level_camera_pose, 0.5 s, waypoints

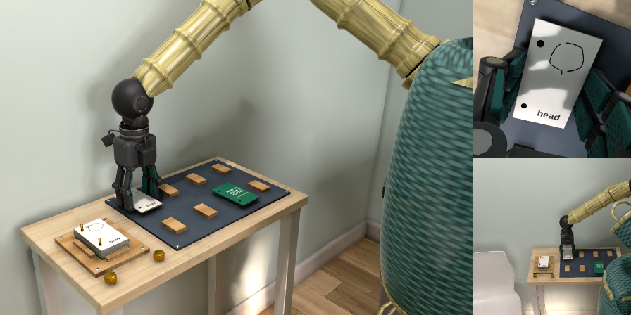R -212 527 966, -1 100 0, 67 1 74, 59. Camera 551, 1 40 92, 100 -3 0
R447632492499600500567501574059

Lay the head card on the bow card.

R446622488499600500567501574050
